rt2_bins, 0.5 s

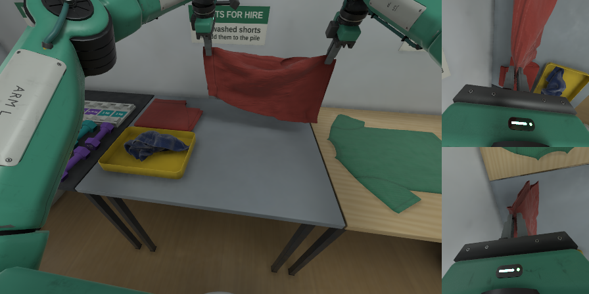R 850 -257 1135, 31 1 -95, -95 -2 -31, 8. L 845 162 1146, 32 0 -95, -95 -2 -32, 7. Base. Head 9 43. Camera 139 12 1343, 72 11 -69, 15 -99 0

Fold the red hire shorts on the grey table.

0 123 120 99 128 119 128 236 122 124 98 129 119 128 237 128 128 128 128 128
